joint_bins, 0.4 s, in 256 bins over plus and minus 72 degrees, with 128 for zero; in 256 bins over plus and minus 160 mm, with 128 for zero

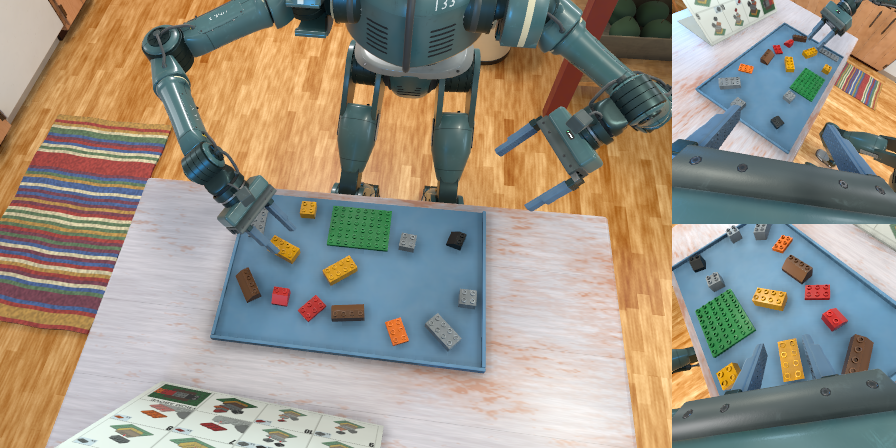R joints 75 60 -80 96 -68 53 -44, 526 -200 835, 25 65 -72, 93 -37 -1, 48. L joints 35 57 -4 120 -80 86 -18, 420 222 978, 33 -69 -64, -90 -44 1, 110. Torso joints 263. Base. Camera 974 49 1735, -48 -14 -87, -18 98 -6

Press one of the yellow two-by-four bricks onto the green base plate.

123 128 127 126 128 124 123 111 128 128 128 128 128 128 128 255 128 128 128 128
